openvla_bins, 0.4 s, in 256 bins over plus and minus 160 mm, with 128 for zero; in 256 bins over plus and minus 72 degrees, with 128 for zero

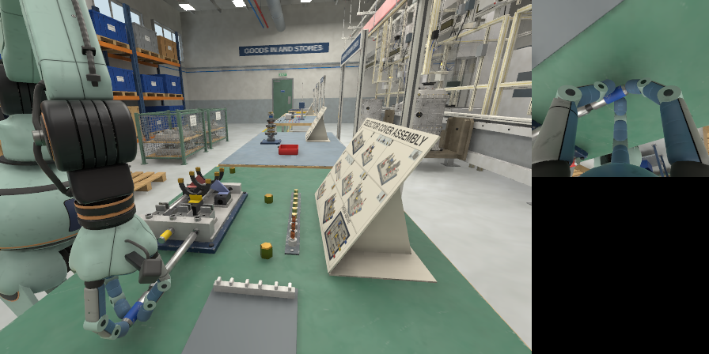R -190 193 346, 1 96 29, -93 11 -36, 17, tips 0 -16 146, 14 8 145, -15 9 145. Base. Camera 1120, -2 -96 -29

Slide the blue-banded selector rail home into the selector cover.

131 117 144 128 128 128 0 128 138 122 114 120 118 140 120 119 128 128 128
